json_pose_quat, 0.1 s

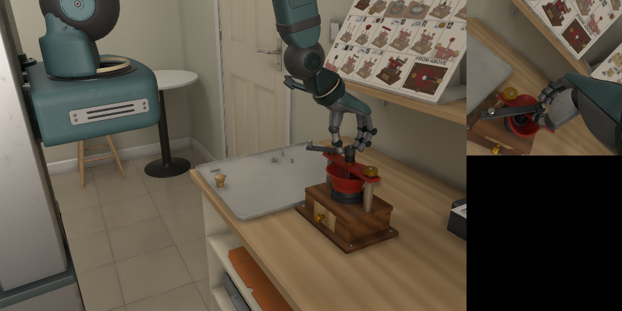R 546 -99 195, 4 -4 -100, 98 -19 4, 30, tips 14 24 124, 24 69 125, 6 69 125. Base. Camera -37 -667 525, 42 81 -40, 88 -48 -4
{"arm": {"position": [0.546, -0.099, 0.195], "rotation": [0.025, 0.771, 0.636, 0.002], "gripper": 0.030, "thumb": [0.014, 0.024, 0.124], "index": [0.024, 0.069, 0.125], "middle": [0.006, 0.069, 0.125]}, "base": [0.000, 0.000, 0.000]}

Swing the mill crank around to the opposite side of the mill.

{"arm": {"position": [0.541, -0.088, 0.218], "rotation": [0.025, 0.766, 0.643, 0.006], "gripper": 0.024, "thumb": [0.015, 0.028, 0.125], "index": [0.024, 0.065, 0.126], "middle": [0.006, 0.065, 0.126]}}
